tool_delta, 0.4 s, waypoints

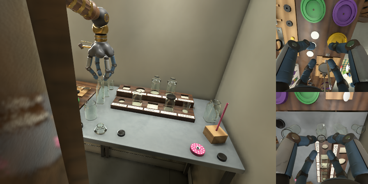R -169 317 767, 0 100 0, 82 0 57, 50, tips 0 -35 178, 35 0 178, 0 35 179, -35 0 179. L -497 326 710, 0 100 0, 65 0 -76, 59, tips 0 39 179, 40 0 179, 0 -39 179, -39 0 179. Base. Camera 493, 3 47 88, 100 -7 0

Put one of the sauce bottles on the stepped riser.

R504492501500500501501t500500500i500499500m500501500r499500500 L501500500t500500500i500500500m500500500r500500500 B500500500
